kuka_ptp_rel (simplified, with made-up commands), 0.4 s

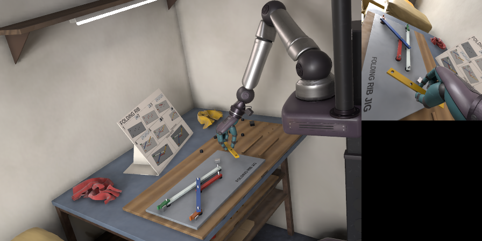R joints 51 64 33 117 -55 -8 -22, 446 -25 850, -2 1 -100, 75 66 0, 6, tips 15 31 124, 16 59 125, 6 44 72, -10 40 64, -21 39 57. Torso joints 795. Base. Camera -252 1378 1661, 50 -77 -38, -86 -47 -18

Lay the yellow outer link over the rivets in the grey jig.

PTP_REL {A1 -18.61, A2 -1.24, A3 -8.12, A4 0.11, A5 24.41, A6 -10.20, A7 -1.21}
GRIP(3.3)
SET_torso({t1 1.0})
